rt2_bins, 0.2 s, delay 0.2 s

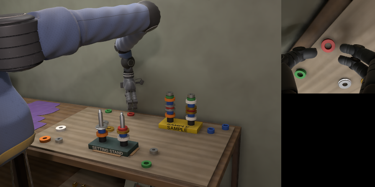R 940 -136 58, -1 0 -100, -82 -58 1, 48, tips 0 -36 158, 15 34 160, -15 35 160. Base. Camera -484 -818 612, 88 38 -29, 38 -92 -5

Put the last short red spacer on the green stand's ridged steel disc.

0 128 129 110 128 128 128 189 128 131 128 128 124 128 128 124 128 128 128 128
